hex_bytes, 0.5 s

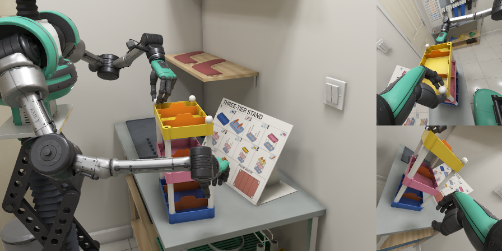R 39 508 880, 7 95 30, 22 -31 93, 29, tips 15 25 124, 21 69 125, 4 69 125, -12 70 122, -28 72 109. L -121 346 1227, -21 97 -14, -65 -3 76, 18, tips 16 -29 125, 24 -64 126, 7 -62 126, -10 -43 56, -22 -42 51. Base. Camera 694, -1 34 94, 100 4 0

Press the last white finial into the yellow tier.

800800800800800800B098008008008008008008008008008008008008008008008047F67C2800800800AB57EE8308017F47C88018007B380080180C83180A81E851800800800
